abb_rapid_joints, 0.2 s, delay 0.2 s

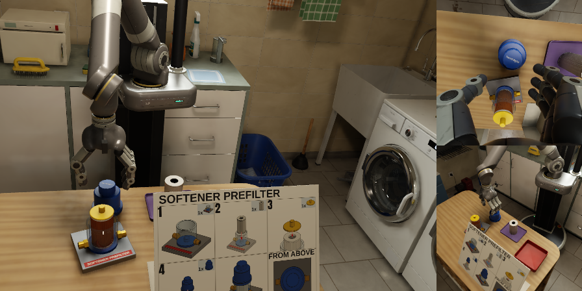R joints 50 33 28 101 -35 60 -111, 544 -266 143, 0 0 -100, 16 99 0, 92, tips 0 -59 176, 30 56 178, 0 57 178, -30 56 178. Torso joints 775. Camera 1481 -435 814, -76 42 -49, 42 90 13
MoveAbsJ [50.2,32.9,27.8,100.6,-34.9,59.7,-111.0], vmax, fine, tool0;
g_MoveTo 92.0;
Set_thumb [0.0,-58.5,175.6];
Set_index [30.3,56.3,177.8];
Set_middle [0.0,56.8,178.1];
Set_ring [-30.3,56.3,177.9];
Set_torso [775.5];

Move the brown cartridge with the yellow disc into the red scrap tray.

MoveAbsJ [40.3,42.5,21.6,77.7,-36.8,74.0,-97.8], vmax, fine, tool0;
g_MoveTo 92.1;
Set_thumb [0.0,-59.0,175.6];
Set_index [30.3,56.6,177.8];
Set_middle [0.0,57.1,178.1];
Set_ring [-30.3,57.3,177.9];
